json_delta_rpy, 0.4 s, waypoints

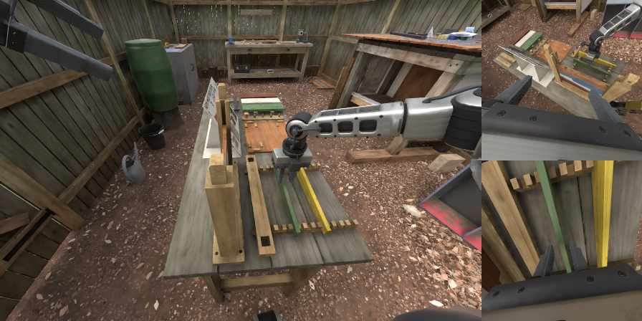R 467 -248 94, -1 0 -100, -13 -99 0, 30. L 460 141 484, 43 -66 -61, -90 -28 -33, 110. Base. Head -11 41. Camera 122 -17 517, 74 -15 -66, -20 -98 0

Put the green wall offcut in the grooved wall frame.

{"right": {"position": {"x": 1.2, "y": 1.3, "z": -42.3}, "rotation": {"roll": 0.0, "pitch": -0.1, "yaw": 0.0}}, "left": {"position": {"x": 0.0, "y": -0.1, "z": 0.0}}, "base": {"forward": 0.1, "left": 0.0, "turn_left": 0.0}}
